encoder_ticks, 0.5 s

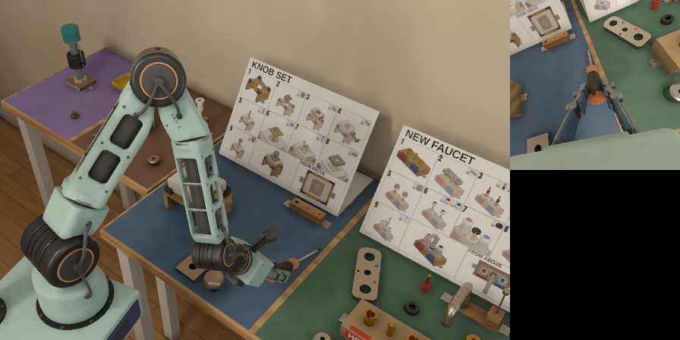R joints 21 37 -39 145 -53 -53 -152, 349 -295 874, 62 -21 -76, -34 -94 -1, 32. Torso joints 358. Base. Camera -475 -615 1963, 68 31 -66, 42 -91 1
2287,2467,1600,3693,1445,1448,323,32,358,0,0,2048

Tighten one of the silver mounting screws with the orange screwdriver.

2039,2256,1489,3638,870,1772,972,0,358,0,0,2048
